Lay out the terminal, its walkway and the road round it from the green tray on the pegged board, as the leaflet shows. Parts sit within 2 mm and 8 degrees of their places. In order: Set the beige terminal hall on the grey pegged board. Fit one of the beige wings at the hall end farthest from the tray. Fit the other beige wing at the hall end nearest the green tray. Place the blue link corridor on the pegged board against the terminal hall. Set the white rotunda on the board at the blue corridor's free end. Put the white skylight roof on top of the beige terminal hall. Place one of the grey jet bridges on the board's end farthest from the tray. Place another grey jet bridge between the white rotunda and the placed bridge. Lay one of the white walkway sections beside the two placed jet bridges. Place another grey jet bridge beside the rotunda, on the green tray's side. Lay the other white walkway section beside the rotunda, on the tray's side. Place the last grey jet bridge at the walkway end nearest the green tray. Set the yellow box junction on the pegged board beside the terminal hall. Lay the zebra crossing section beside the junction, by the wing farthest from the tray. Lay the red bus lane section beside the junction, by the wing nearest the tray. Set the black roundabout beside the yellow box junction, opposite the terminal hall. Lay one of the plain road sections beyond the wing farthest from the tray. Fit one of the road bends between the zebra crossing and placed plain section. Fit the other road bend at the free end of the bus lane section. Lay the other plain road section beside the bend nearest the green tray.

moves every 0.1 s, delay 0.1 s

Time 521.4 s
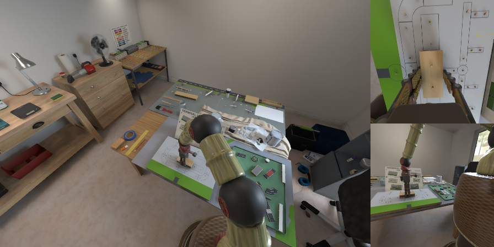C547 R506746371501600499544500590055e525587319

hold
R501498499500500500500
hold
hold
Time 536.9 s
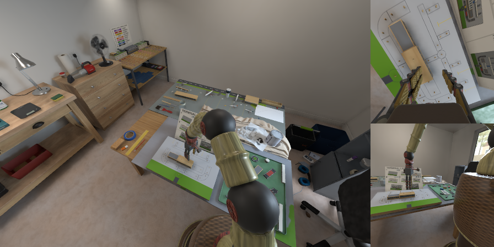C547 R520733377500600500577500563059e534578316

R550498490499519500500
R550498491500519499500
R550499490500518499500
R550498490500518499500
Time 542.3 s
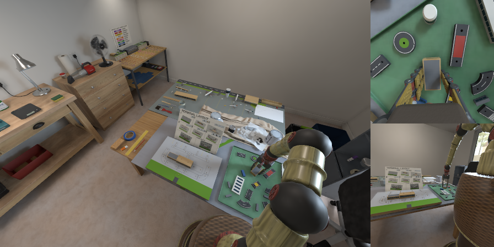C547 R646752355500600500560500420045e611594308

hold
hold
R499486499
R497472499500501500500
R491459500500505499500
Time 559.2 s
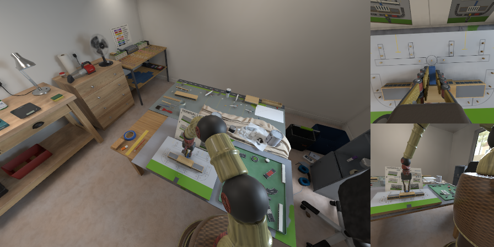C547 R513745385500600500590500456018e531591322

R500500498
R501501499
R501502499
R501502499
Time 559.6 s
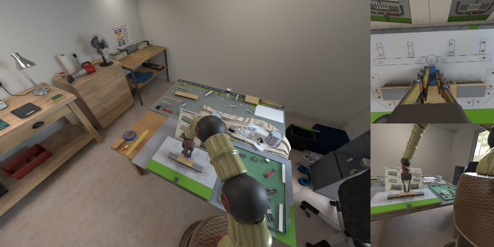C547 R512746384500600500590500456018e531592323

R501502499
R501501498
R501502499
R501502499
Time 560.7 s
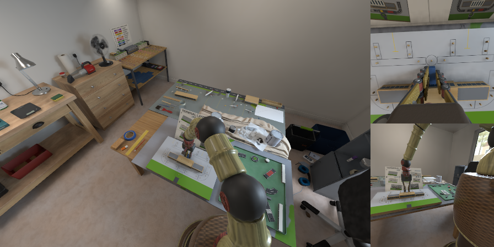C547 R513748384500600500590500456018e530593324

hold
hold
hold
hold
R500485499
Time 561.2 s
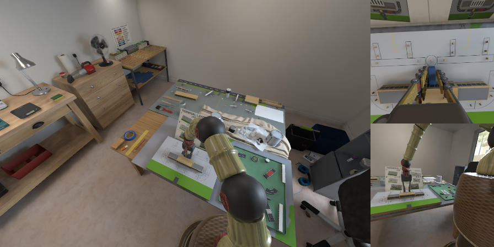C547 R513748384500600500590500456026e530594323

R501473499
R502466499
R506470497500500500518
R519476495
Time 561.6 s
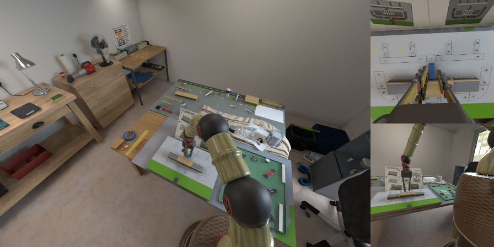C547 R513738384500600501590501456026e531587320

R534483492
R546490490
R551495489
R553498487
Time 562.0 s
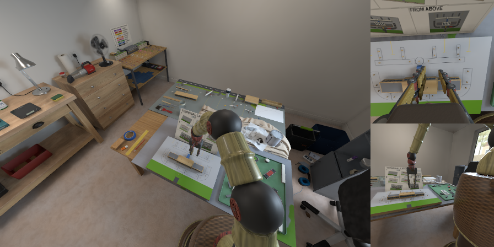C547 R528732381499600501590501456041e539580317

R553498487
R554498488
R554499488
R554499487
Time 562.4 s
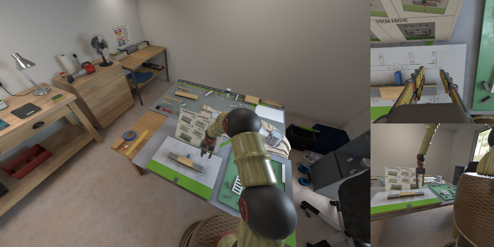C547 R550732376499600501590501456044e552576315

R553498488
R553498488
R554499488
R554498490
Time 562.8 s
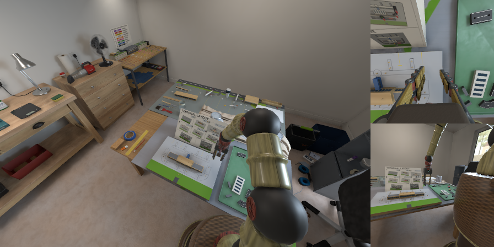C547 R573732371499600501590501456044e564575313

R554498492
R554498495
R555499496
R555499498
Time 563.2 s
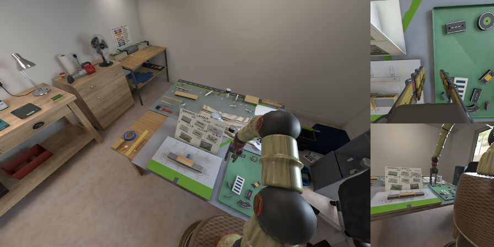C547 R595732369499600500590501456044e577576311

R554498500
R554498502
R554499503
R554498505
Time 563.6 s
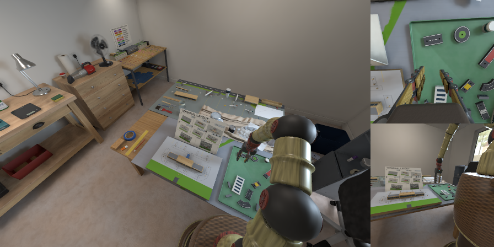C547 R619733369499600500590501456044e590579310

R554498506
R553498507
R553498507
R553498506
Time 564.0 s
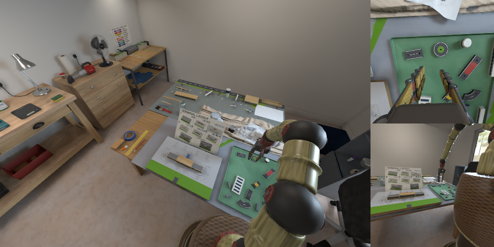C547 R642733372499600500590501456044e602585310

R553499506
R552501506
R550504506
R542512504
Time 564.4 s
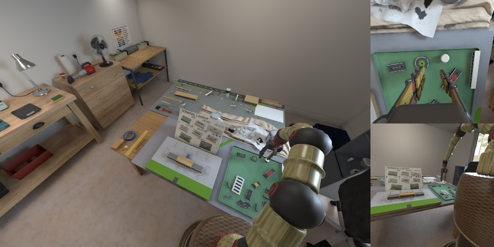C547 R664734374499600500590501456044e613595310

R532519503
R517521502
R506515501
R500507500
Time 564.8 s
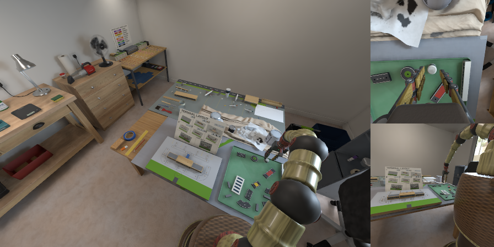C547 R676742376499600500590501456044e621608311

hold
hold
R498498499
hold
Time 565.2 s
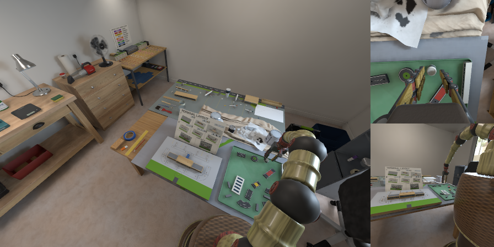C547 R676743376500600500590500456044e622609311

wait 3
R498497499
R497497499
hold
hold
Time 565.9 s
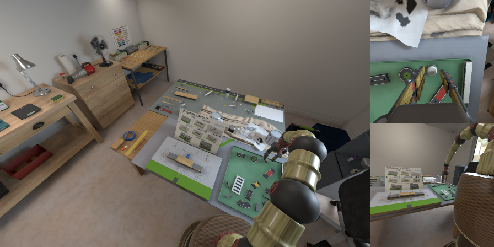C547 R676743376500600500590500456044e621609311

hold
R499506499
R499514499
R498517499
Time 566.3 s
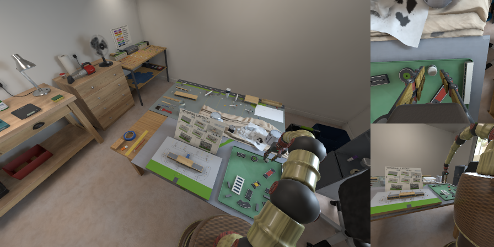C547 R676745376500600500590500456044e621610312

R499512499500500499500
R499508499
R499505499
R499503499
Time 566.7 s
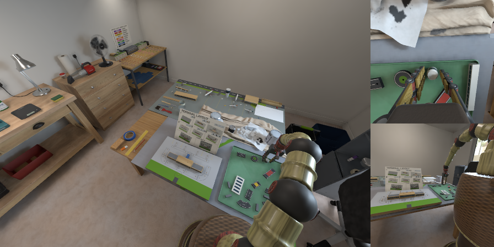C547 R675751376500600500590500456044e622614312

R499500499
hold
R499497499500500500477
hold
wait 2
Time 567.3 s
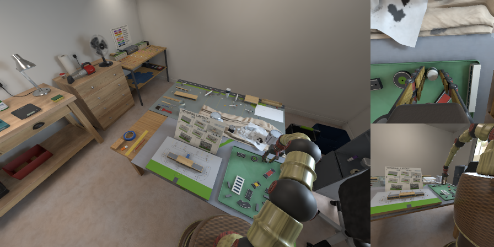C547 R675752376500600500590500456044e622615313

hold
hold
hold
hold
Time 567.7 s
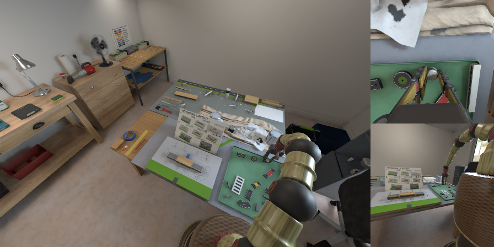C547 R675752376500600500590500456031e622615313

hold
hold
hold
hold
R497484499
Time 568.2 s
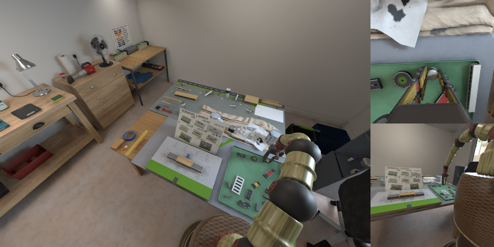C547 R675752376500600500590500456030e622615313

R494470498
R483462498
R468468495
R455478493
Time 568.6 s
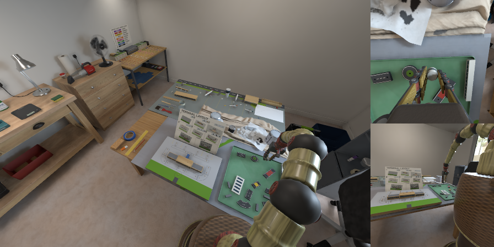C547 R670741375501600501590500456030e619606311

R447488493
R443495492
R442498492
R442499492
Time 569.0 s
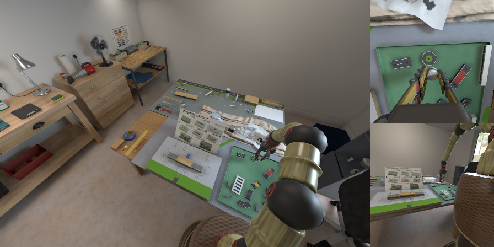C547 R649737373501600500590499456030e609592311

R442498492
R443498492
R442498492
R442498494
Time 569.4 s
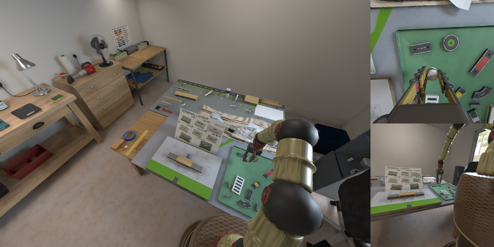C547 R625737370501600500590499456030e596585311

R442498496
R443499499
R443499502
R443498506
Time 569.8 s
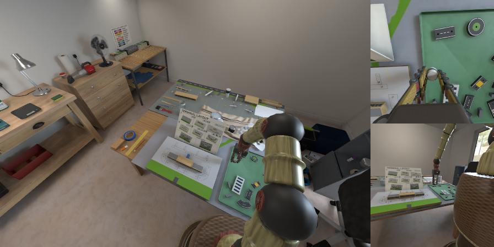C547 R601737369501600500590499456030e583580312

R443498508
R444499510
R445499513
R446498516
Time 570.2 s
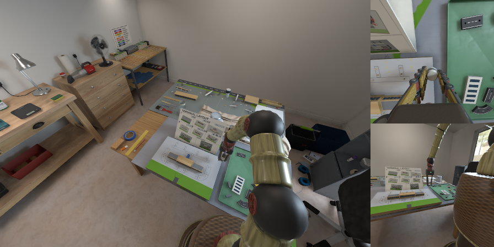C547 R577737373501600500590499456030e569579315

R446498517
R446499518
R446498518
R447498518
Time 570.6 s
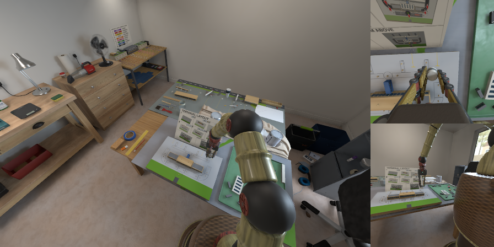C547 R554737380501600500590499456030e556581318

R447498518
R447499518
R448499518
R453504516
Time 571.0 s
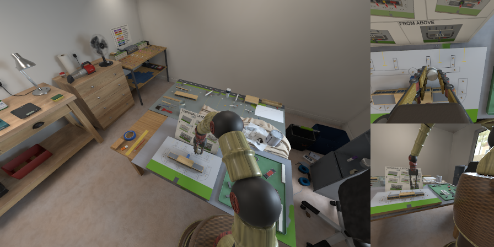C547 R531737388501600500590499456030e543585321

R460509513
R475513508
R489515503
R499509501
